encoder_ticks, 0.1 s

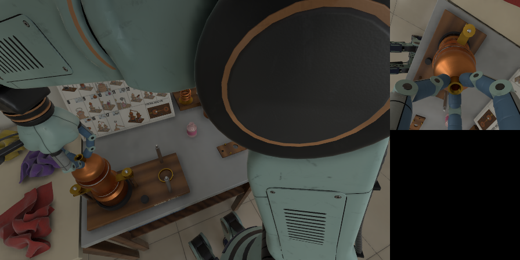R joints -41 9 88 -7 73 54, 361 296 265, 1 2 -100, 98 -19 1, 15, tips 0 -16 146, 14 7 146, -13 7 146. Torso joints 184. Base. Camera 42 170 627, 53 -33 -78, -52 -85 0
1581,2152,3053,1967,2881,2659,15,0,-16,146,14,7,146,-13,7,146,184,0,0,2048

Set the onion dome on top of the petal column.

1580,2150,3045,1967,2891,2653,22,0,-21,146,18,9,146,-17,9,146,184,0,0,2048
